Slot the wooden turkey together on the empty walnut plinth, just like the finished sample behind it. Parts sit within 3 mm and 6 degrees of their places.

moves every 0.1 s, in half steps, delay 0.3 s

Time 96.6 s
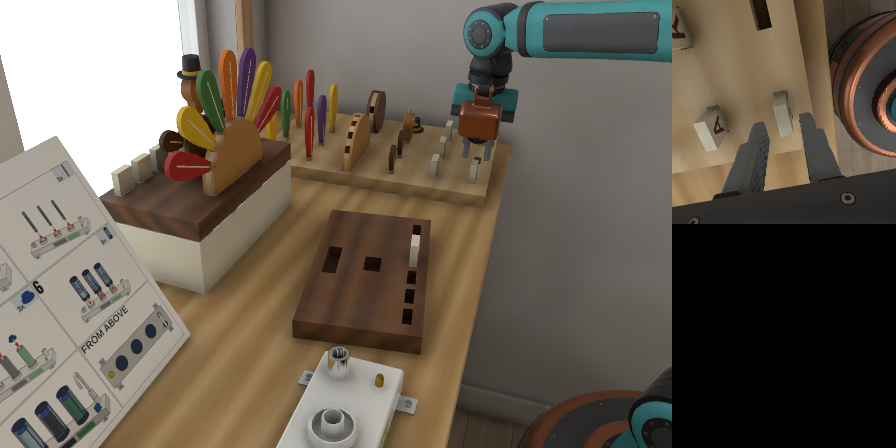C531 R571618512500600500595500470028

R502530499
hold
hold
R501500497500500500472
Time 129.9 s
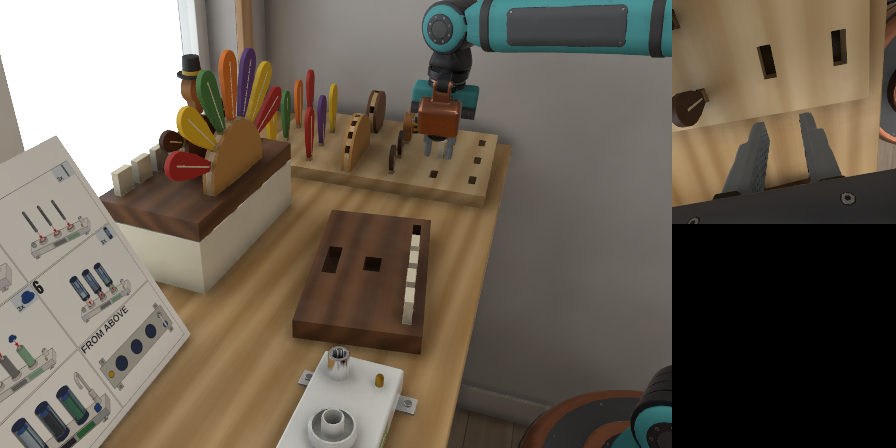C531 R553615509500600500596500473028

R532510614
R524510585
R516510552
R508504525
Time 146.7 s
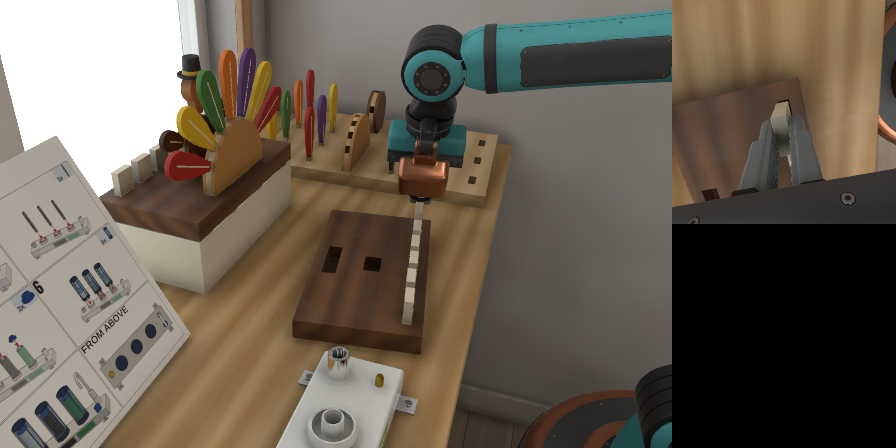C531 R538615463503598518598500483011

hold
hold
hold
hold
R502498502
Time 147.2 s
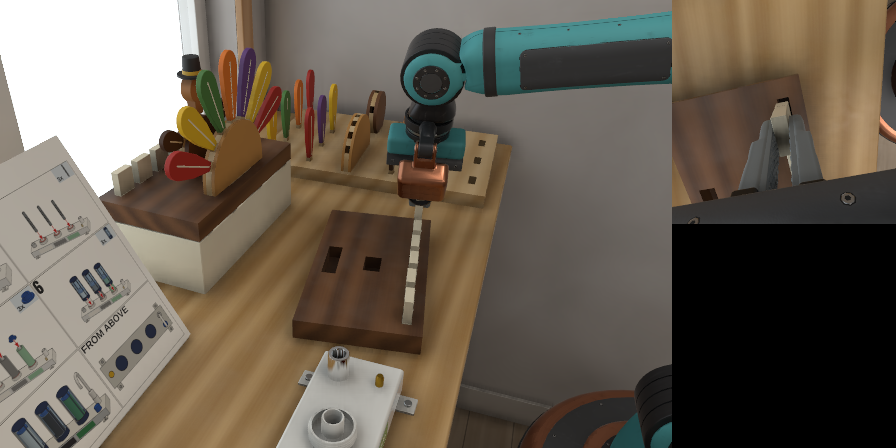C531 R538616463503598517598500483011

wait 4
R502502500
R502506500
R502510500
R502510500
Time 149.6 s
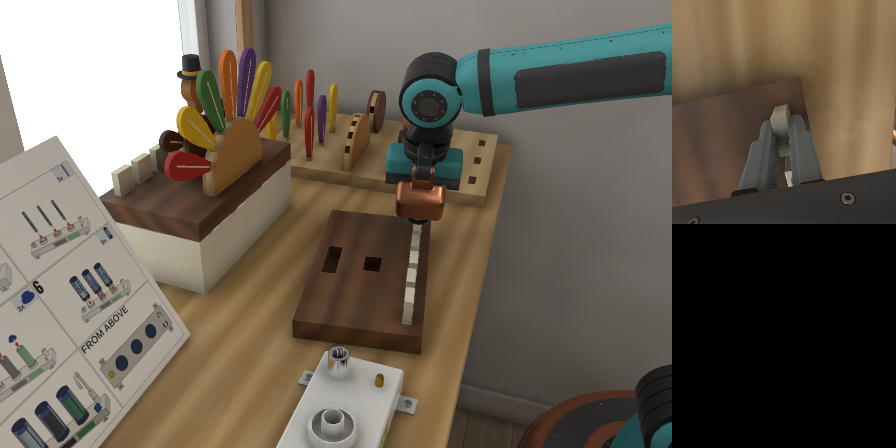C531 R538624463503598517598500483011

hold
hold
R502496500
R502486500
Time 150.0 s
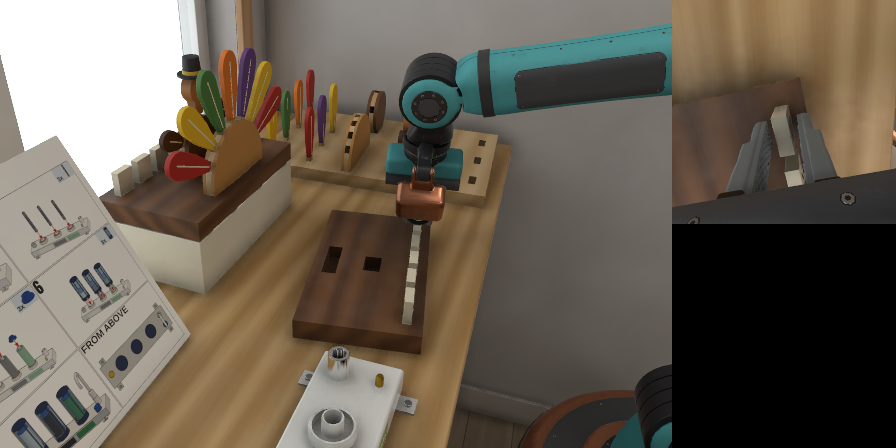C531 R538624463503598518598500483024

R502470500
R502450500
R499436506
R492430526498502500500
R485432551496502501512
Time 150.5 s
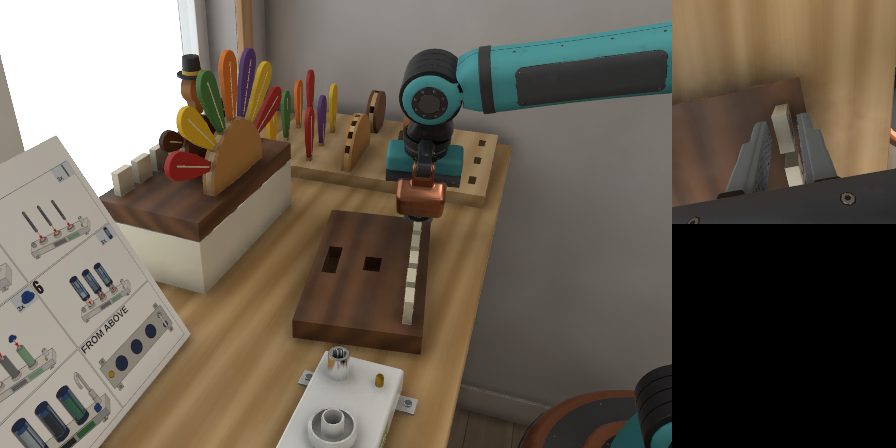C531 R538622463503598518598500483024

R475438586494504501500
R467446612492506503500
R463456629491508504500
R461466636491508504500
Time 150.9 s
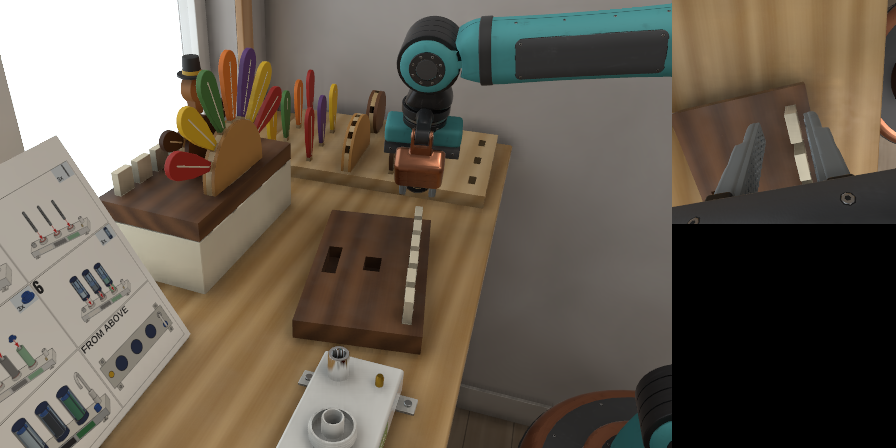C531 R537611467503599517598500482036

R459472639490508502500
R459478640490508502500
R458484641490508502500
R459488639490508502500
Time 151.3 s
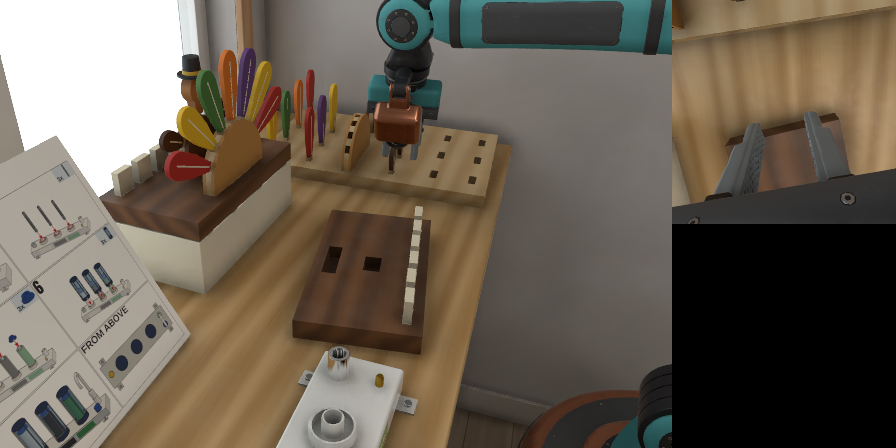C531 R530605487502599511598501478036

R459492640490508502500
R460496639492508502500
R462502633492508502500
R466508620
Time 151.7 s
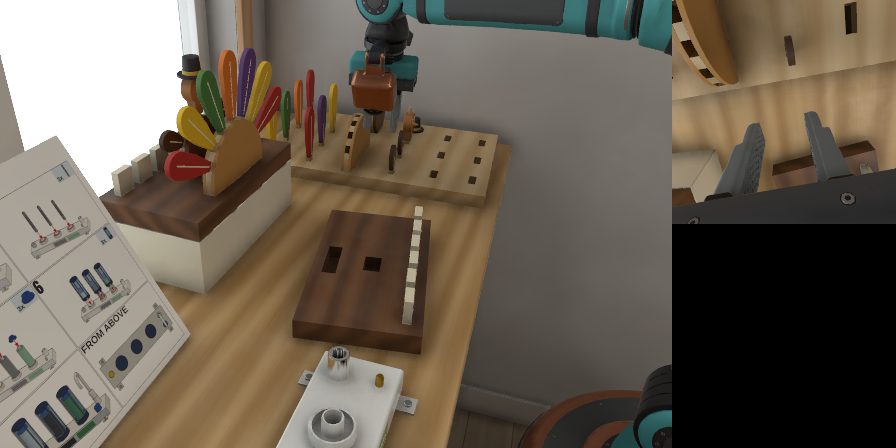C531 R524602509501600505597500474036

R476512593496504501500
R484514564
R491510532
hold
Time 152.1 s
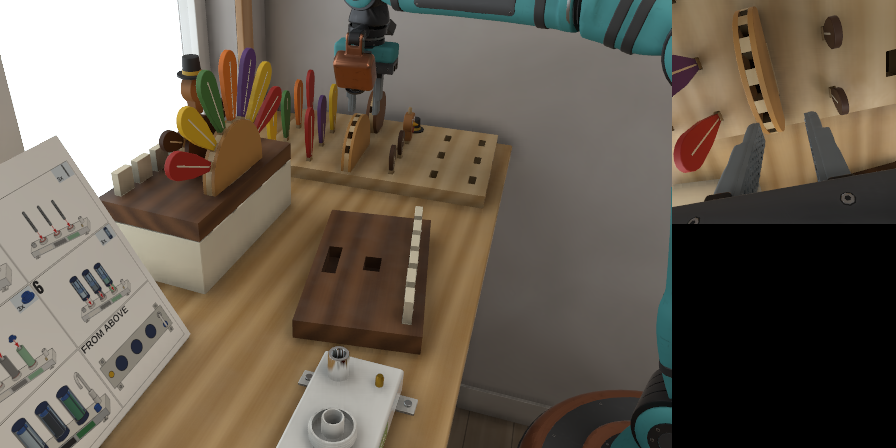C531 R517603531500600500595500470036

hold
hold
hold
hold
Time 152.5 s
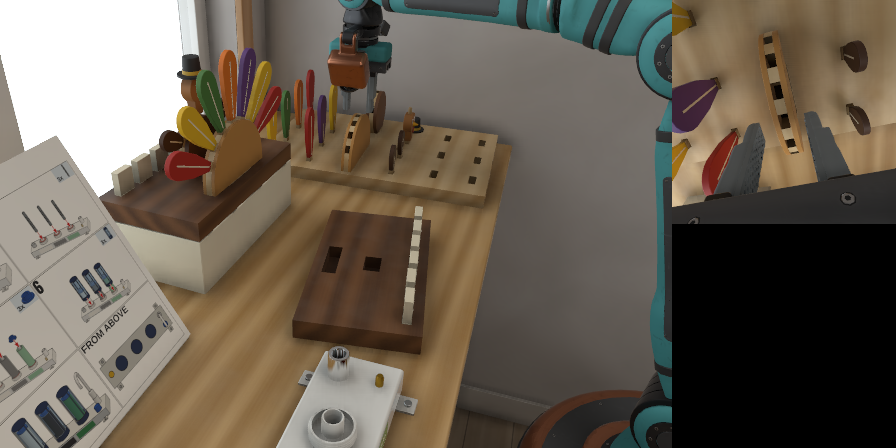C531 R516605537500600499595500470036

hold
R503498495
hold
hold
R501496496
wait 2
R501506497
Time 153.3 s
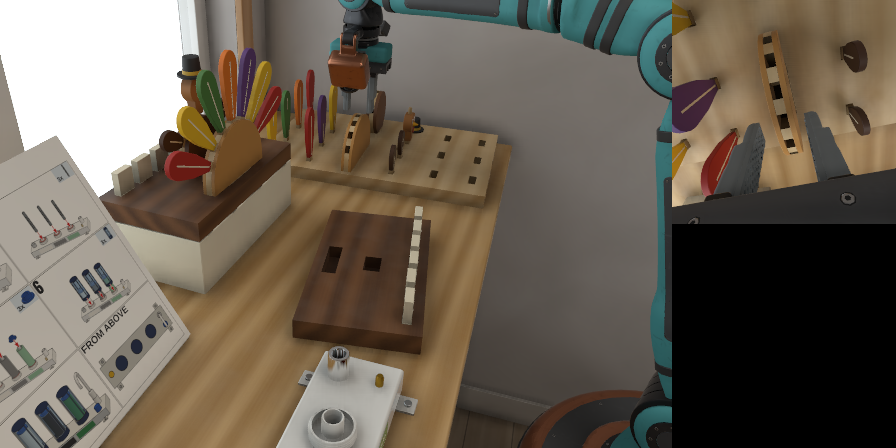C531 R516605536500600500595500470036

R501516497
R501536497
R501548497
R499548498
R501538497
R501522497
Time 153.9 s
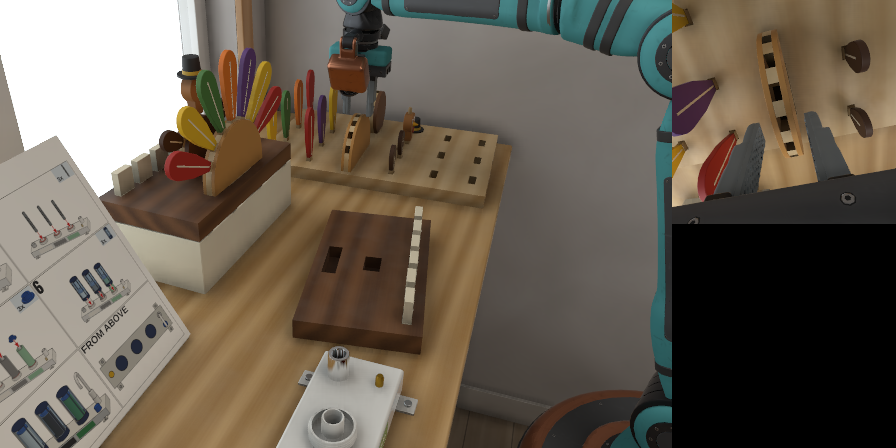C531 R516607536500600499595500470036

R501510497
hold
R501498497502500499464
hold
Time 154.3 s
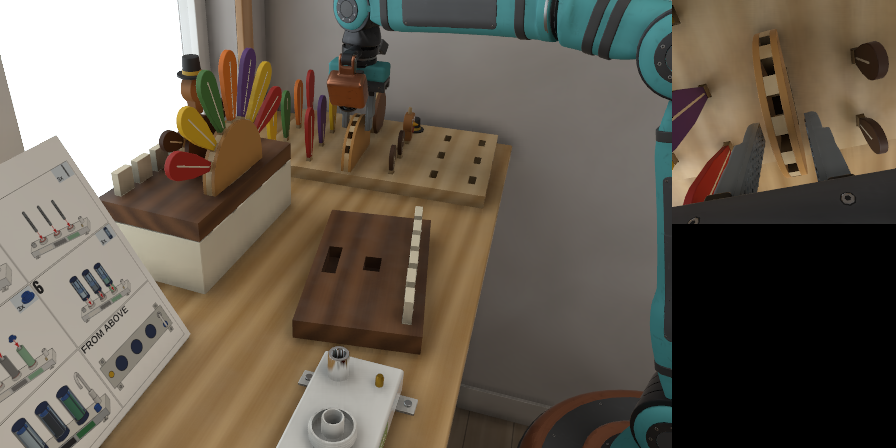C531 R516614536500600500595500470036

R501496497
hold
R501494497
R501484497
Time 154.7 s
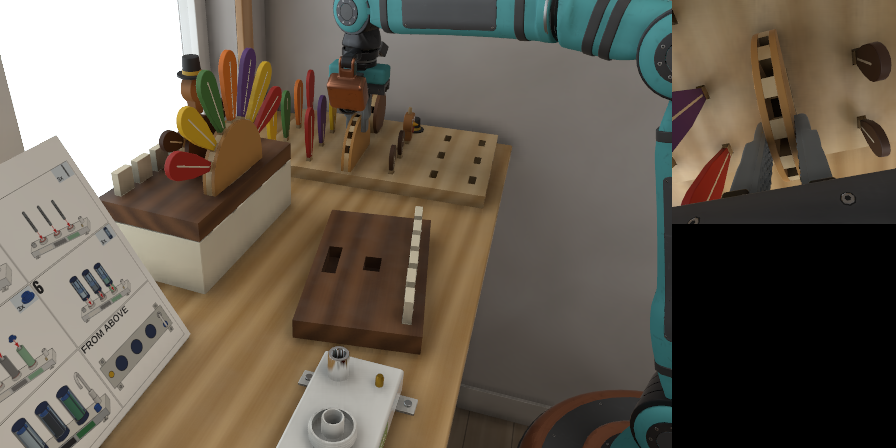C531 R516615536500600500595500470019

R501470497
R501452496
R501440491
R497436470
R494440441500498500500
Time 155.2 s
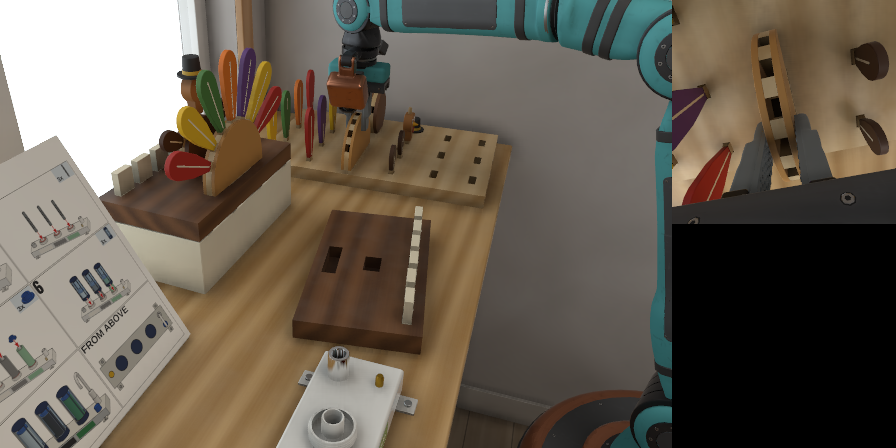C531 R516614536501600500595500470020

R489452405
R486462378500496500500
R484472361501494502500
R484480352499492503500
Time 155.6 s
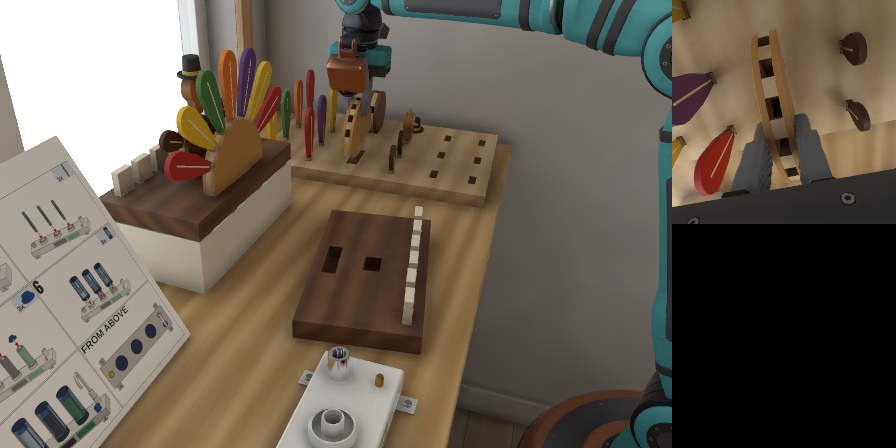C531 R515605533501600500595500470020

R482486351498492501500
R483492349498492501500
R481494350
R483498349498494501500
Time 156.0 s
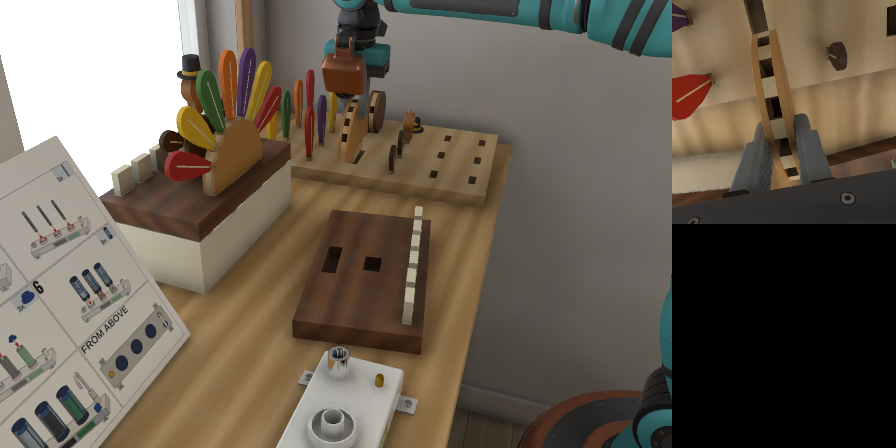C531 R513600513500600501596500472020

R482498350498494500500
R483502350498492500500
R482504350500492500500
R484506350500492500500
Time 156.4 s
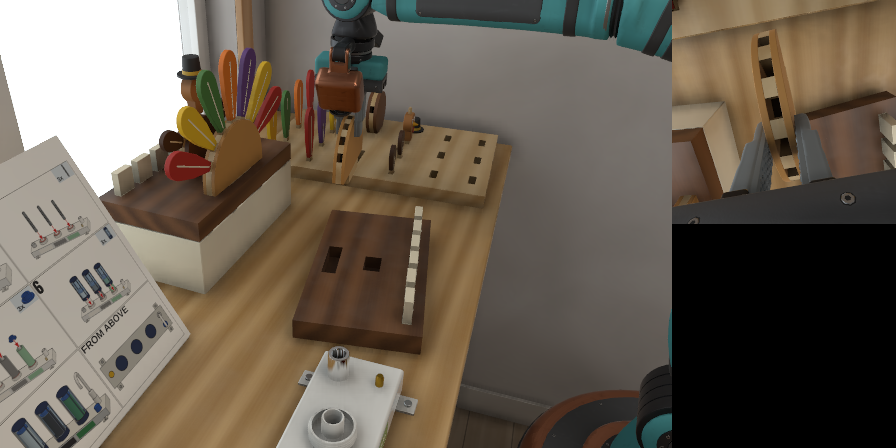C531 R510599490500600500597500476020

R482510350
R482512355498494500500
R485516371
R488516392
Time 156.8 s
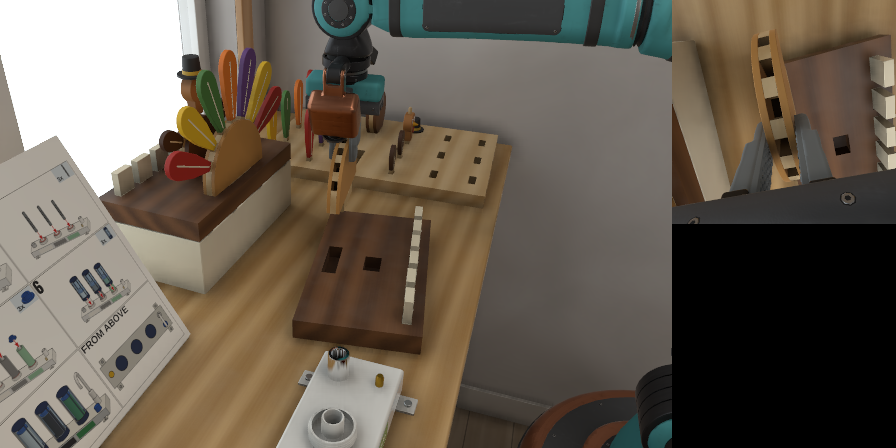C531 R507600466500600501598500480020

R493518428
R497518458
hold
R501506494
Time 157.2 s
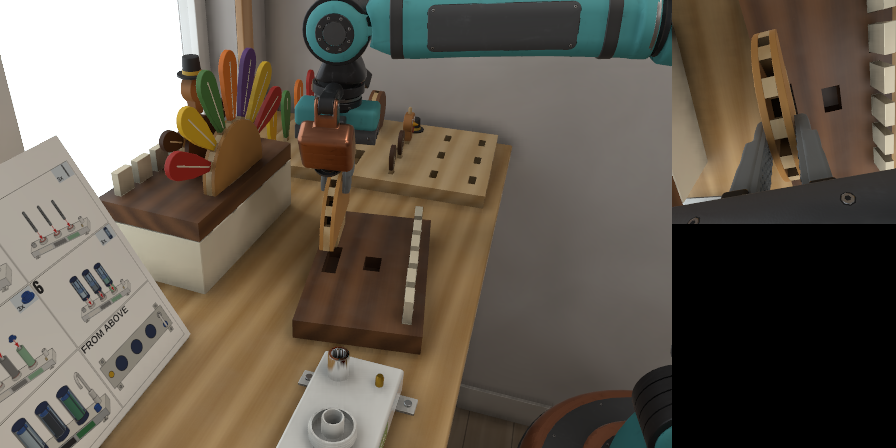C531 R504603445500600501598500482020

hold
hold
hold
hold
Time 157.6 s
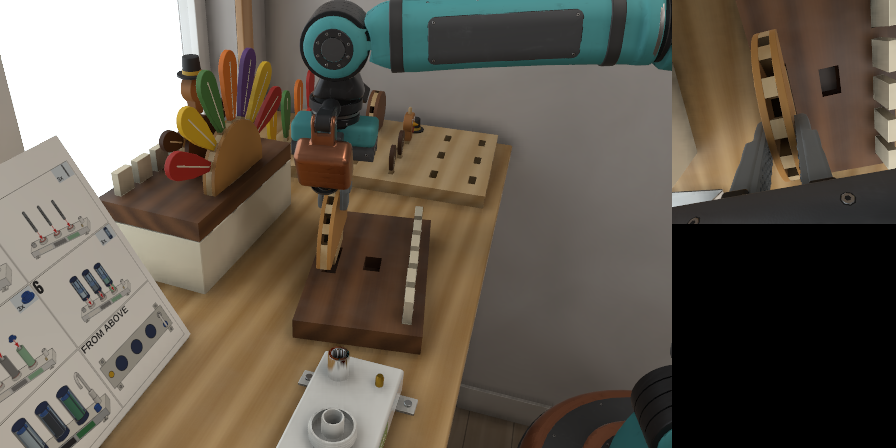C531 R503605440500600500598500482020

hold
R502496502
R503496504
hold
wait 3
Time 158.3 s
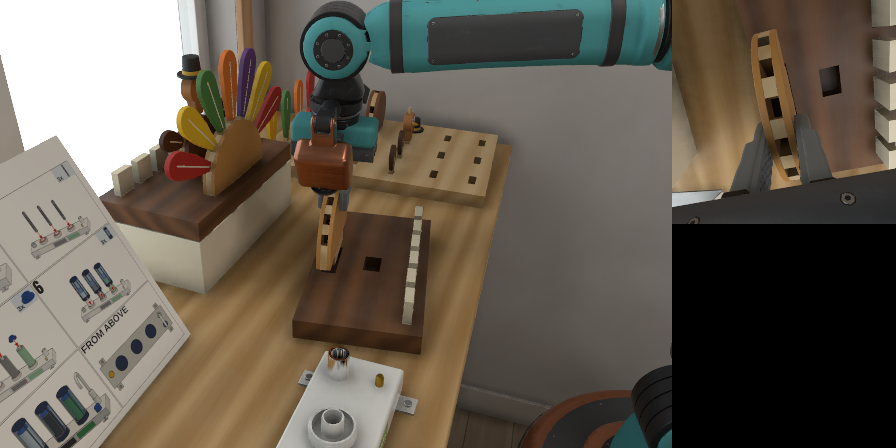C531 R503605440500600500598500482020

R502498500
R502502500
R502506500
R502510500
R502512500
R502512500
R504512499
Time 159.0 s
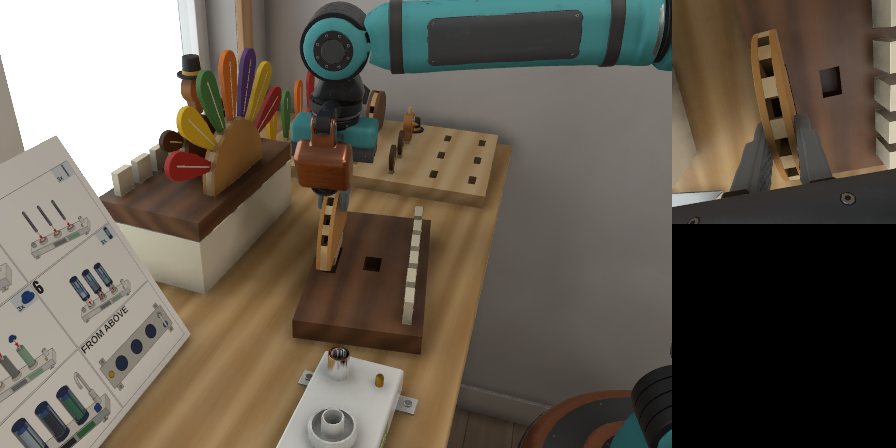C531 R503606440500600500598500482020

R504512501
R504512501
R502512502
R502512500
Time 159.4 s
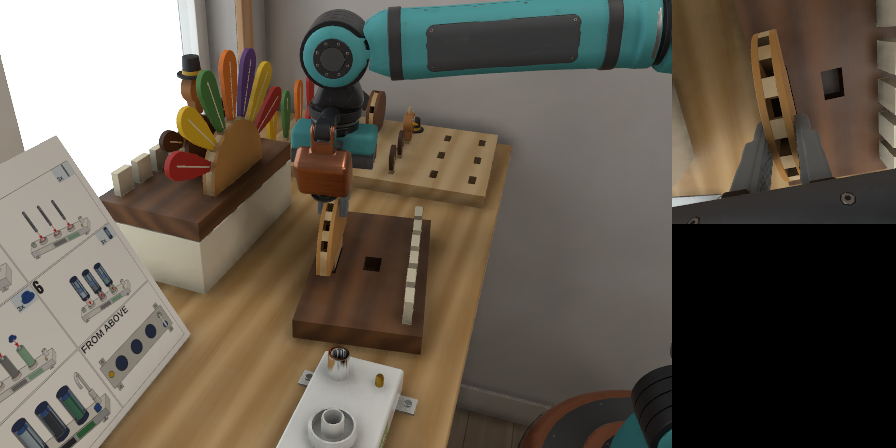C531 R503608440500600500598500482020

R502512500
R502512500
R502512500
R502510500
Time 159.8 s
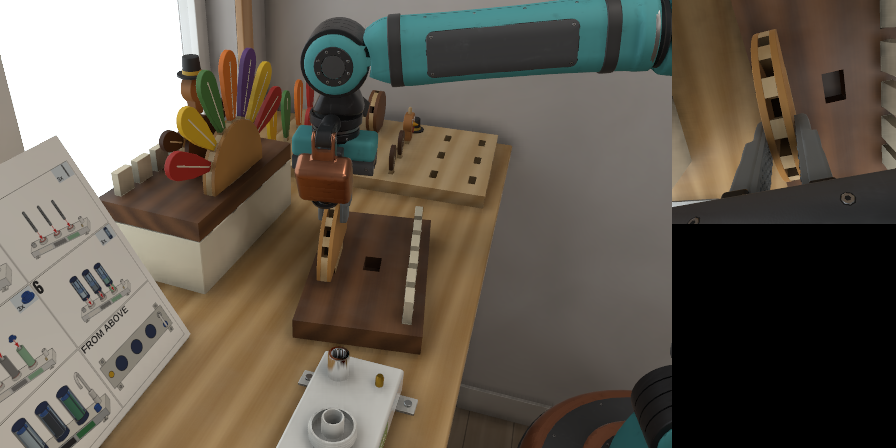C531 R503611440500600500598500482020

hold
hold
hold
R502498500500500500512
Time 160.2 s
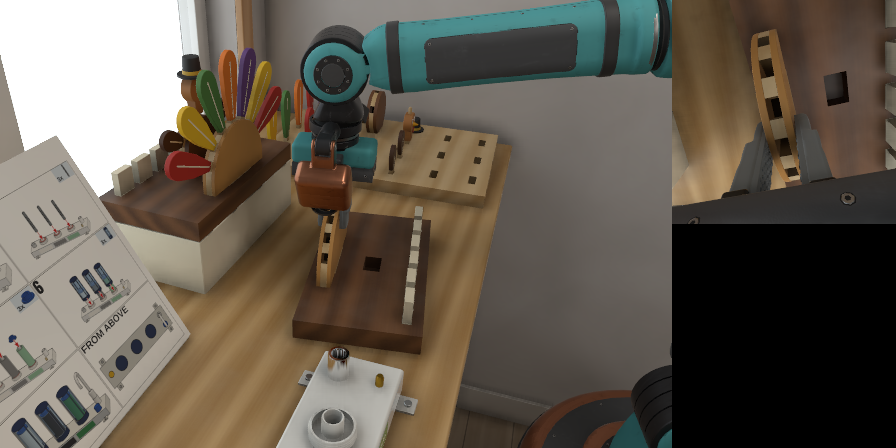C531 R503613440500600500598500482020

hold
hold
hold
R502496502
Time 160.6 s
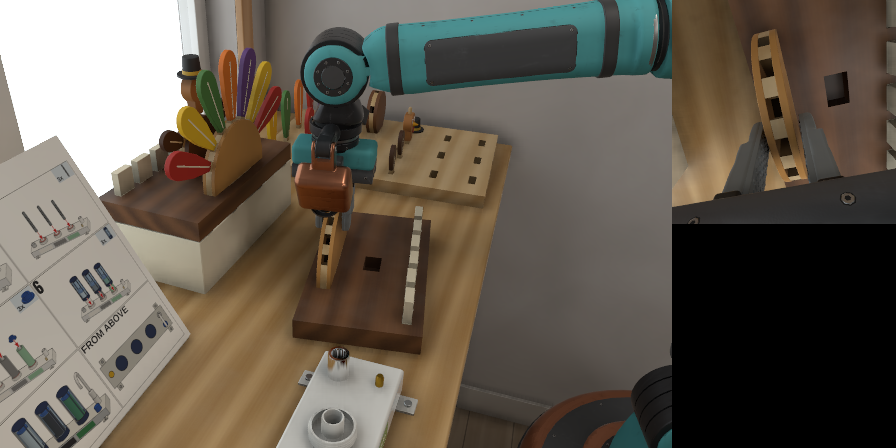C531 R503614440500600500598500482032

R502486502
R502470502
R502446500
R502430502
R504430513
R508442533500500500508
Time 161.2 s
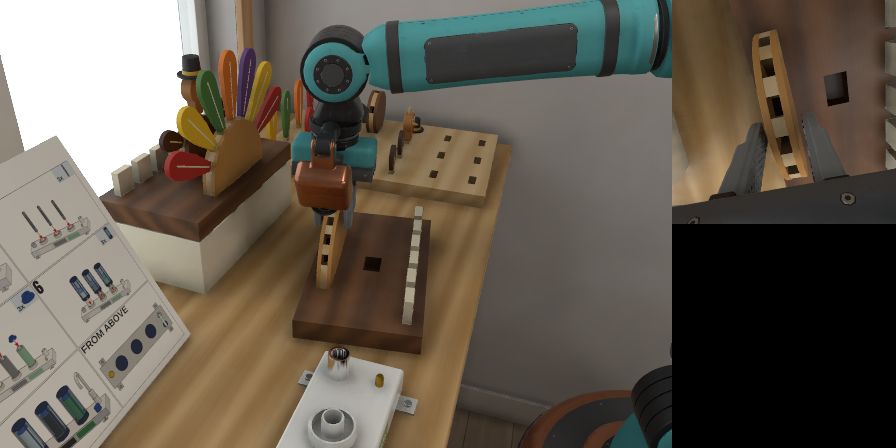C531 R503612440500600500598500482032

R514460569
R520474600502502500500
R525484628
R530492643504504499500
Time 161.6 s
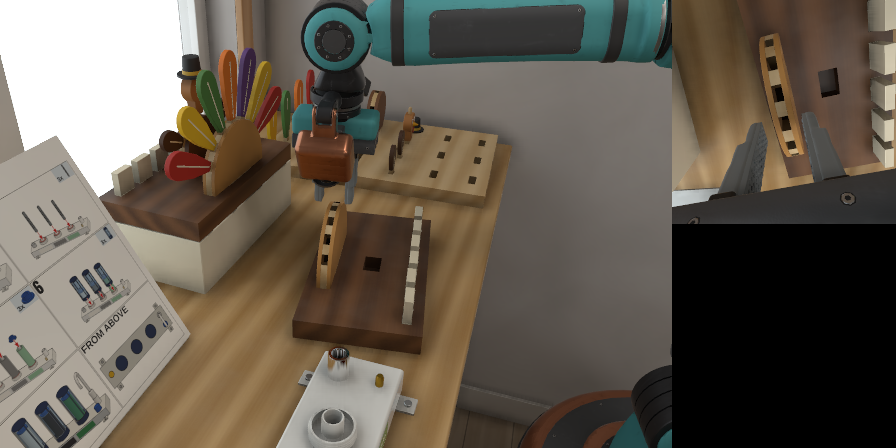C531 R504602442500600500598500482032

R530498649506504499500
R531502651506504499500
R530504651506504499500
R531506653506506499500
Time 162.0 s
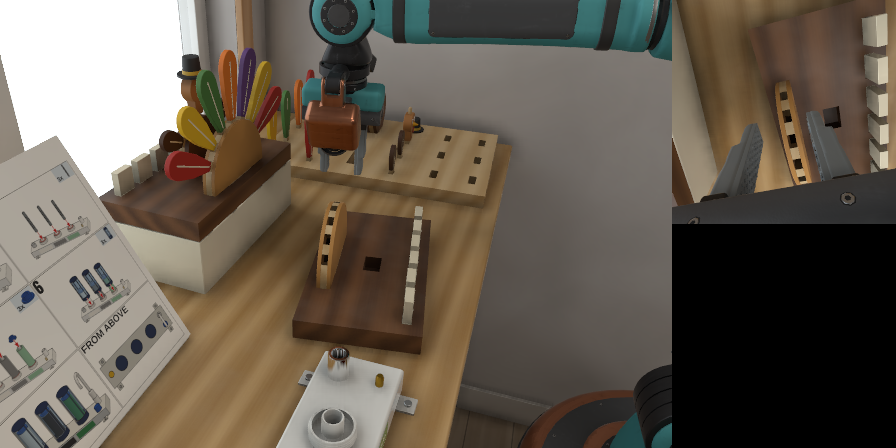C531 R507599459500600500598500481040

R532506653508506498500
R531506653508506498500
R530506651508504498500
R531506651508504498500
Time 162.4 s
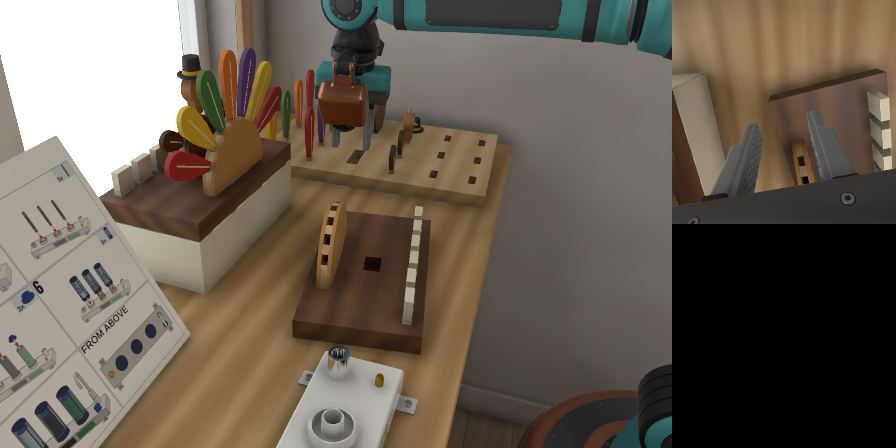C531 R511600483501600503598500479040

R530506651508504498500
R531506651508506498500
R530506651
R529506652506506499500
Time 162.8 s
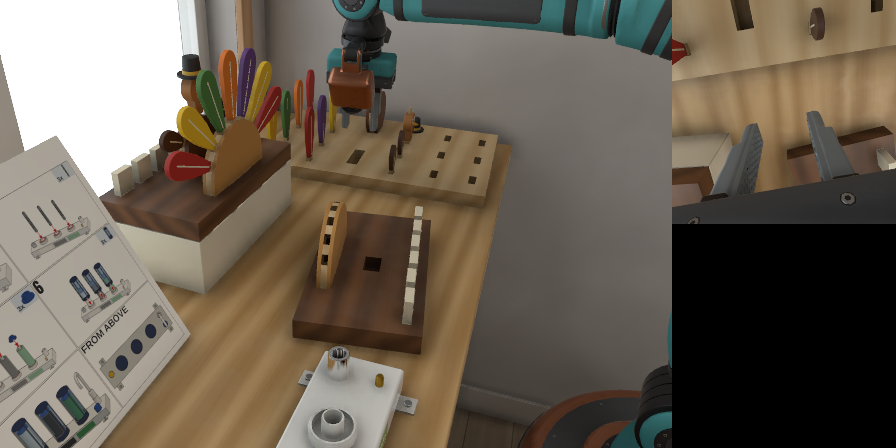C531 R516601507502600506597500476040

R530504651506504498500
R529504652508506498500
R530502652
R529502650508504500500
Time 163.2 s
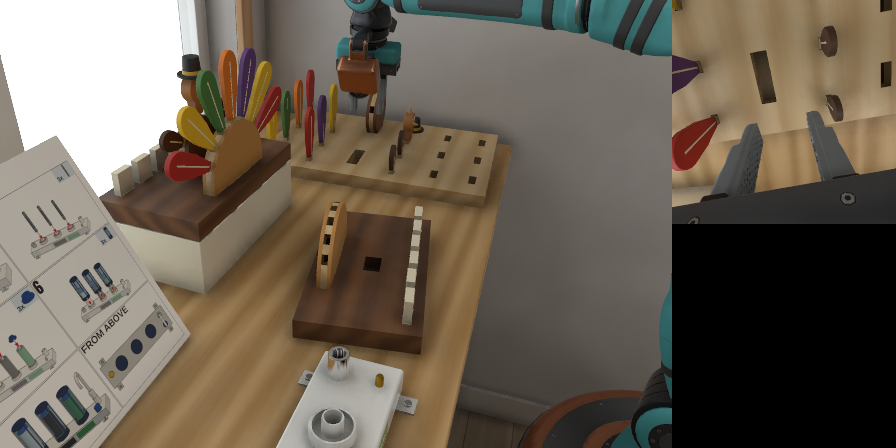C531 R520602531503600508596500474040

R527504642506504500500
R526504628
R520504600504502499500
R514506571
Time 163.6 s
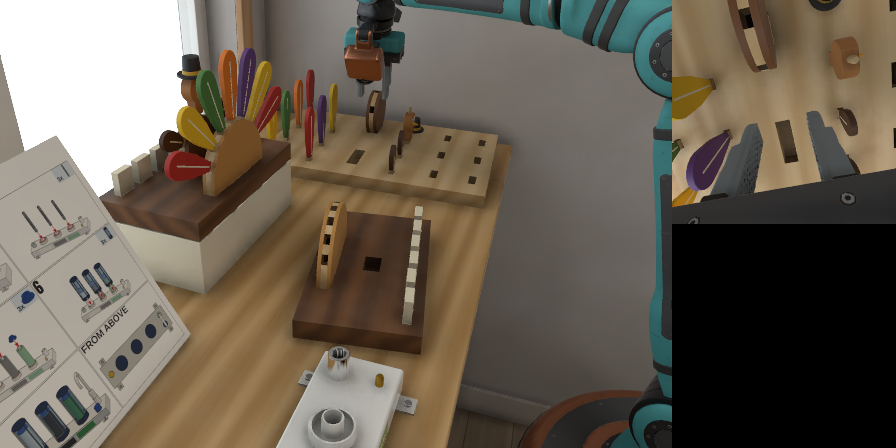C531 R525603558503599511596500471040

R508504537
hold
hold
hold
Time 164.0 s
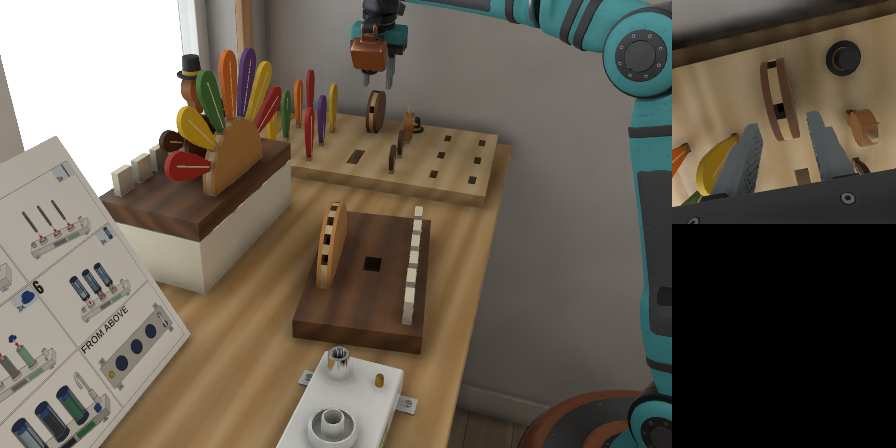C531 R528604573504599512595500470040

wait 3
R501496496
hold
hold
R501504496
R501516496
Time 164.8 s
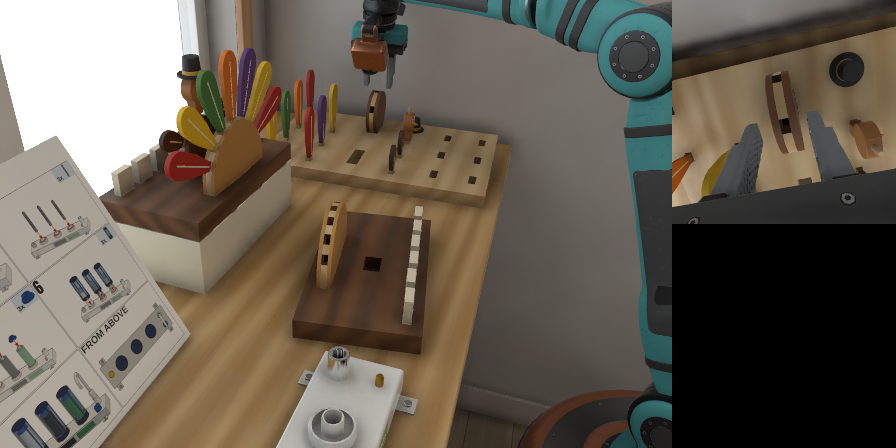C531 R528605576504599513595500470040

R501536496
R501550496
R501550496
R501540497
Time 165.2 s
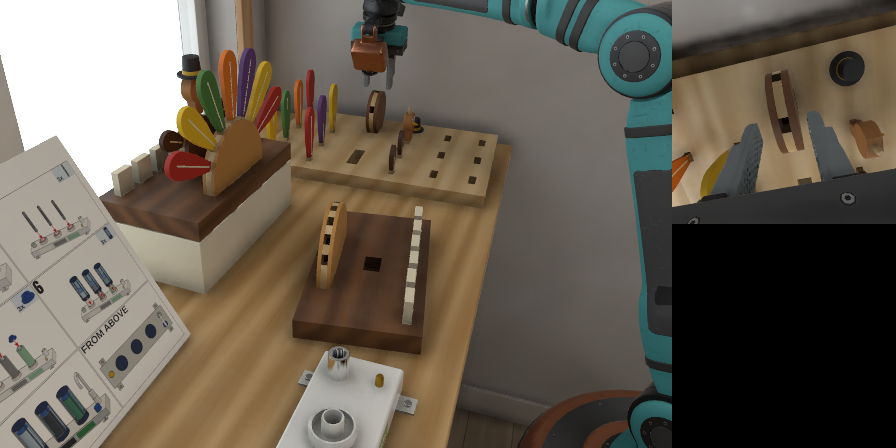C531 R528606575504599513595500470040

R501524497
R501510497
hold
R501498497500500500460
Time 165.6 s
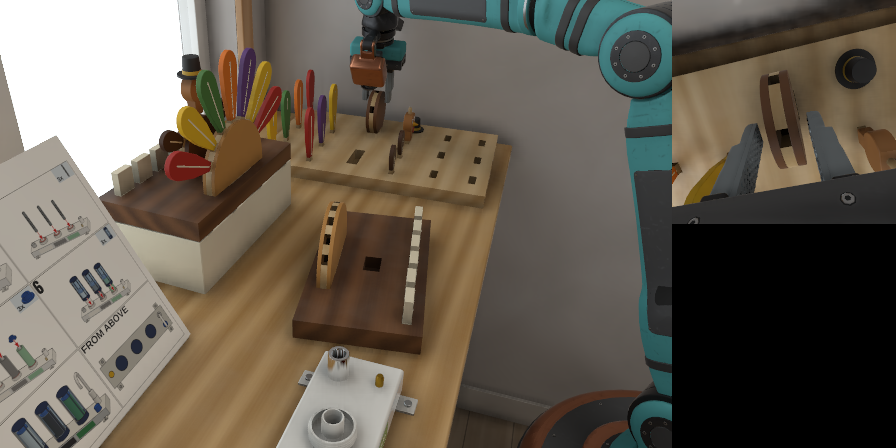C531 R528614575504599513595500470040

R501496497
hold
hold
R501494497
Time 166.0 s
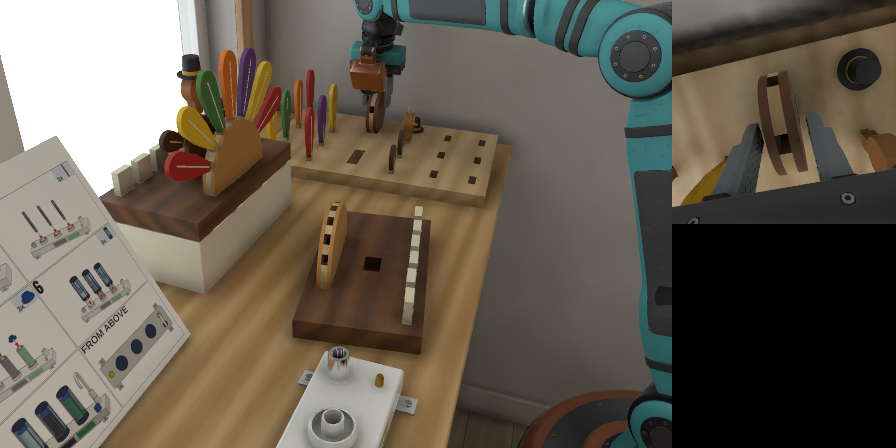C531 R528615575504599513595500470028

R501484497
R501468497
R501452496
R501442489
R498442467
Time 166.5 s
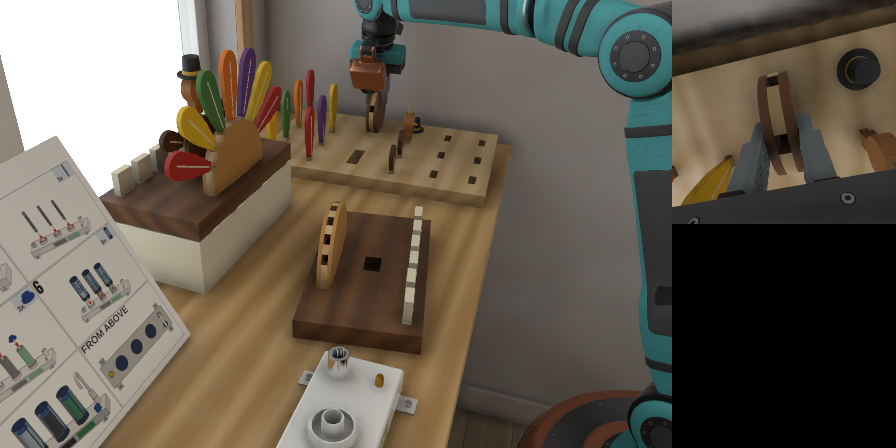C531 R528614575504599513595500470023

R493448439
R490454402
R485462375500498500500
R486470356500496500500
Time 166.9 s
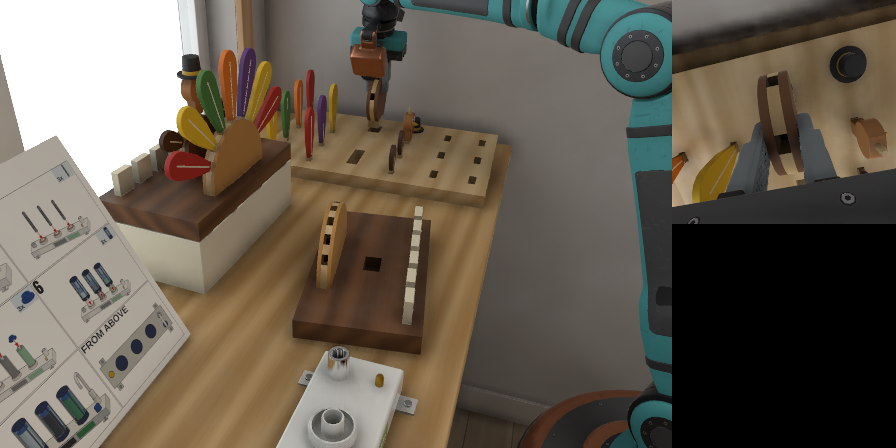C531 R528607573504599513595500470023

R485476347500494500500
R486482345
R487486345498494501500
R488488343
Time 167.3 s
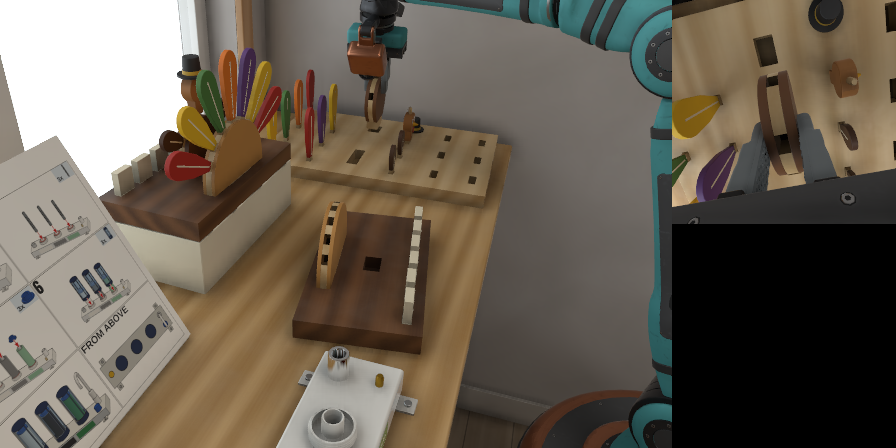C531 R525601554504599514596500471023

R489490343498494501500
R490492343
R491494343500494500500
R490496343
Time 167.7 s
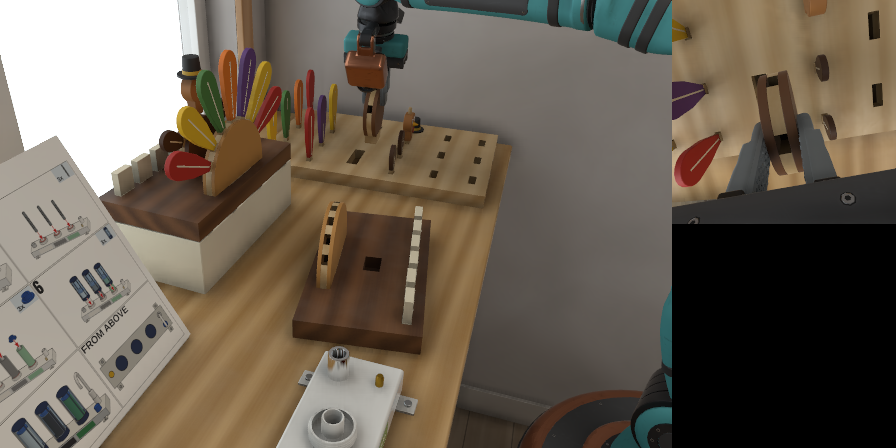C531 R523599527504599514597500474023

R491496343498496500500
R493498345498496500500
R493500345498494500500
R494502345
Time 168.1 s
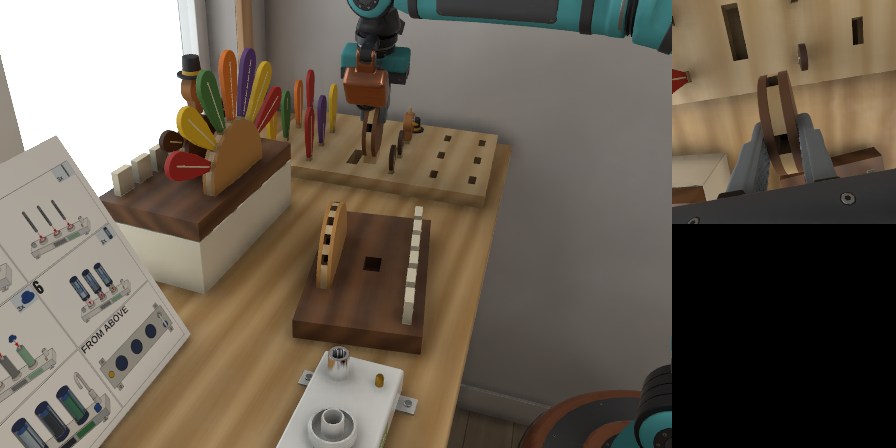C531 R521599505504599514597500476023

R493502344500494500500
R494504344
R496506346498494500500
R497510345
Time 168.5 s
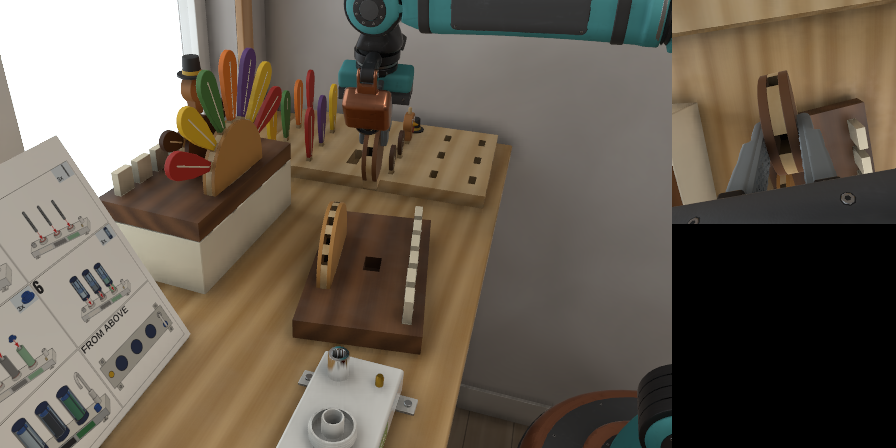C531 R520599481503599514598500479023

R496512350498496500500
R496516364
R497518385
R500522421498498500500
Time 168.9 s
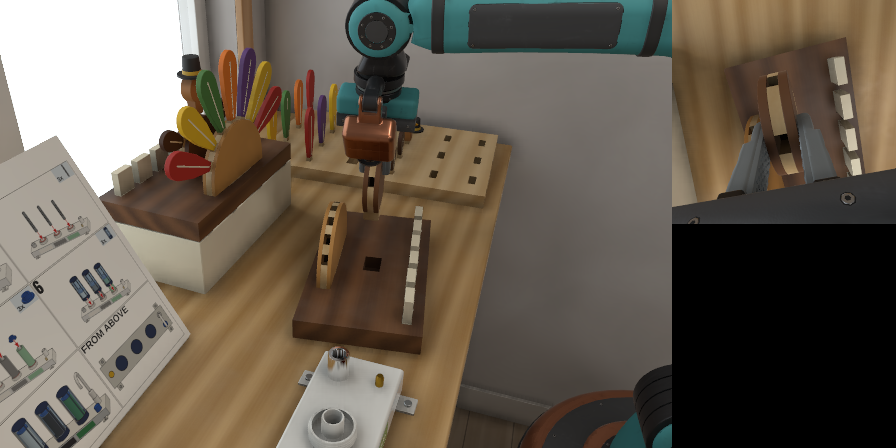C531 R519601457503599514598500481023

R500522453
R500514480
hold
hold
